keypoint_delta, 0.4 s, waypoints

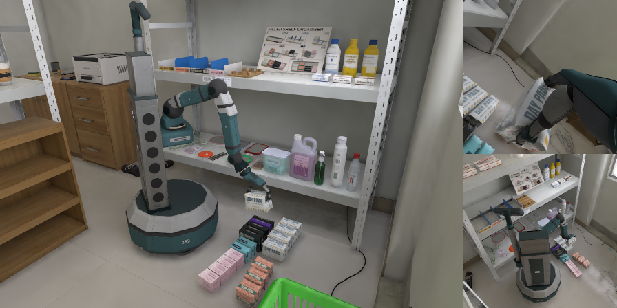R 135 840 1368, 10 99 -10, 83 -13 -54, 96, tips 16 -19 120, 21 98 125, 4 100 125. Base. Camera 1253, 0 40 92, 100 1 0

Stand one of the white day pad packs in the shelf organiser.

R477381540520503484508491502t499503501i500497501m500497500 B500500500
